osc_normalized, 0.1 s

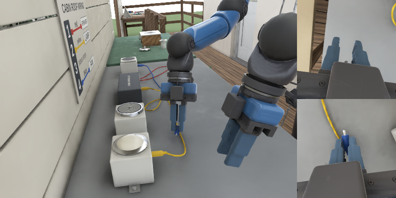R 489 212 44, 12 32 -94, 94 -35 0, 11. L 429 422 98, 34 0 -94, 1 -100 0, 26. Base. Camera 590 772 383, -4 -91 -40, -99 8 -8

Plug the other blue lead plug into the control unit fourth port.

[0.000, 0.000, 0.000, 0.000, 0.000, 0.000, 1.00, 0.000, 0.000, 0.000, 0.000, 0.000, 0.000, 0.44, 0.000, 0.000, 0.000]
